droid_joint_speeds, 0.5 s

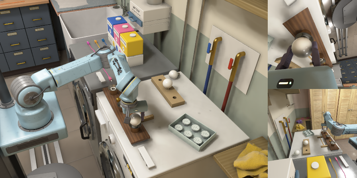R joints -13 84 -102 112 38 122 142, 438 -271 99, 0 0 -100, -97 25 0, 52. Torso joints 522. Base. Camera 134 -1005 883, 32 72 -61, 91 -41 0

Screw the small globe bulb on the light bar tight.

[0.00, 0.03, -0.03, 0.01, 0.00, 0.05, 0.12, 0.35, 0.000, 0.000, 0.000, 0.000]
